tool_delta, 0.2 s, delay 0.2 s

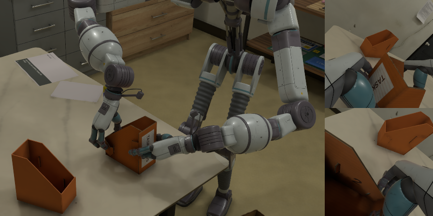R -127 1076 1489, 14 96 23, -65 26 -72, 49, tips 21 23 153, 30 92 155, 6 93 155. L 0 1049 1425, -65 42 64, 67 -9 74, 62, tips 21 -2 153, 21 -113 154, 9 -55 91. Base. Camera 1153, 3 53 85, 100 -6 0

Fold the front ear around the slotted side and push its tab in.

R498497501500500500499t500500500i500498499 L500500500501500500496t501497500i500501500m500500500 B500500500
